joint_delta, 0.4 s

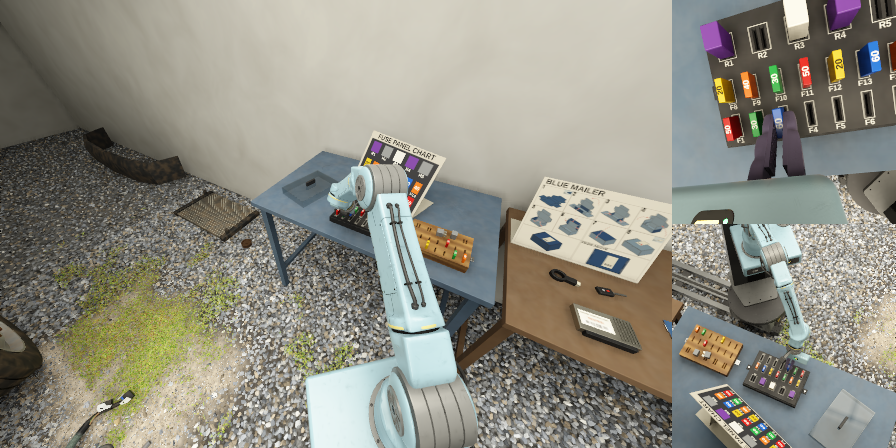R joints 3 55 9 79 -72 39 -99, 755 -54 75, 42 -38 -82, -67 -75 0, 7. Torso joints 540. Base. Head -12 43. Camera 21 168 713, 72 -15 -68, -20 -98 0

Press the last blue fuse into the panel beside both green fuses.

R495510491503492487521493 B500500500 E501500
